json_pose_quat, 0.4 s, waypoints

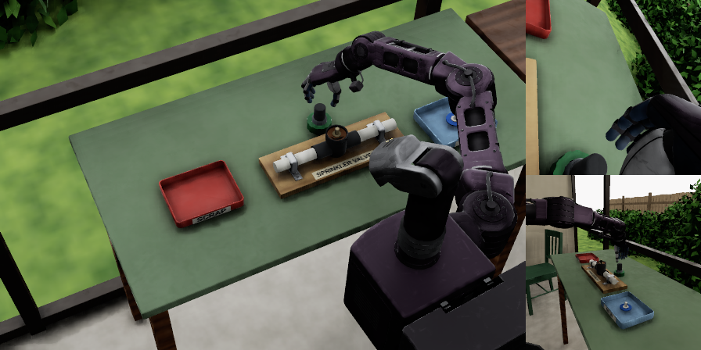R 638 -212 96, 0 0 -100, 75 67 0, 42, tips 12 12 104, 18 67 106, 3 66 106, -10 67 102, -23 68 92. Base. Camera -408 508 1388, 55 -30 -78, -49 -87 -2
{"arm": {"position": [0.638, -0.212, 0.096], "rotation": [0.001, -0.409, -0.913, 0.002], "gripper": 0.042, "thumb": [0.012, 0.012, 0.104], "index": [0.018, 0.067, 0.106], "middle": [0.003, 0.066, 0.106], "ring": [-0.010, 0.067, 0.102], "little": [-0.023, 0.068, 0.092]}, "base": [0.000, 0.000, 0.000]}

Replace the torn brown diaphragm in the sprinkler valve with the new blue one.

{"arm": {"position": [0.573, -0.199, 0.139], "rotation": [-0.001, -0.457, -0.890, 0.002], "gripper": 0.021, "thumb": [0.013, 0.022, 0.104], "index": [0.018, 0.055, 0.106], "middle": [0.003, 0.056, 0.106], "ring": [-0.010, 0.055, 0.103], "little": [-0.023, 0.058, 0.092]}, "base": [0.000, 0.000, 0.001]}
